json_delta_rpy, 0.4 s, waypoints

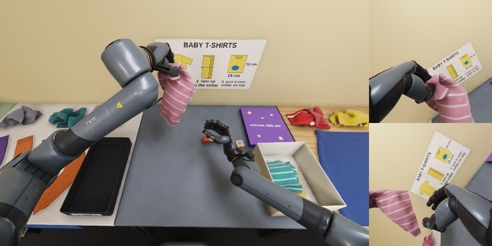R 544 -95 244, 32 92 22, 94 -33 -1, 30, tips 17 23 123, 26 70 125, 6 70 125, -15 70 121. L 601 52 472, 45 -20 -87, -88 10 -47, 0, tips 18 -45 120, 25 -62 125, 6 -61 125, -13 -55 121. Base. Head 0 49. Camera 129 0 747, 66 0 -75, 0 -100 0

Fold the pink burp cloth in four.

{"right": {"position": {"x": 2.4, "y": 13.3, "z": -8.3}, "rotation": {"roll": 6.0, "pitch": -2.6, "yaw": 5.5}, "grip": 0.33, "thumb": {"thumb_x": 0.0, "thumb_y": -1.0, "thumb_z": 0.0}, "index": {"index_x": 0.0, "index_y": 1.0, "index_z": 0.0}, "middle": {"middle_x": 0.0, "middle_y": 0.7, "middle_z": -0.4}, "ring": {"ring_x": 0.0, "ring_y": 1.0, "ring_z": 0.0}}, "left": {"position": {"x": -7.3, "y": -0.6, "z": 6.4}, "rotation": {"roll": 0.0, "pitch": 0.0, "yaw": -5.5}, "thumb": {"thumb_x": 2.6, "thumb_y": -20.8, "thumb_z": -10.3}, "index": {"index_x": -2.0, "index_y": 19.1, "index_z": -8.0}, "middle": {"middle_x": 0.0, "middle_y": 10.1, "middle_z": -4.4}, "ring": {"ring_x": -0.1, "ring_y": -0.5, "ring_z": -0.1}}, "base": {"forward": -0.1, "left": 0.0, "turn_left": 0.0}, "head": {"pan": -0.1, "tilt": 0.0}}
